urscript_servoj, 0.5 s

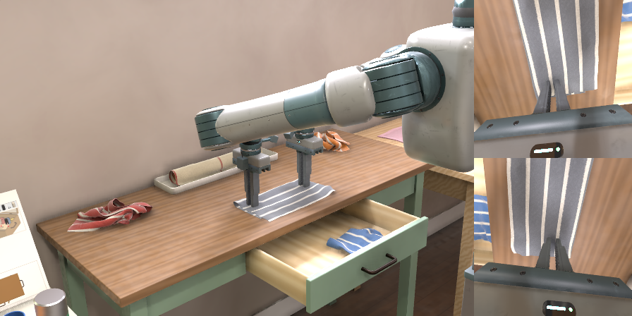R joints 79 21 -107 82 82 -68 -25, 644 -100 877, 0 0 -100, 100 -1 0, 12. L joints 72 26 -93 83 74 -77 -31, 648 130 878, 0 0 -100, -100 1 0, 12. Torso joints 839. Base. Camera -589 1182 1622, 73 -59 -34, -64 -77 -4
servoj([1.3793, 0.3713, -1.8596, 1.4346, 1.4246, -1.1913, -0.4383]) # right
rq_move(232) # right
servoj([1.2480, 0.4454, -1.6307, 1.4435, 1.2952, -1.3376, -0.5430]) # left
rq_move(232) # left
set_torso([0.839])
set_base([0.000, 0.000, 0.0000])

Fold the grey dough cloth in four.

servoj([1.3717, 0.3583, -1.8544, 1.3905, 1.4328, -1.1892, -0.4702]) # right
servoj([1.2446, 0.4322, -1.6282, 1.4042, 1.2990, -1.3314, -0.5686]) # left
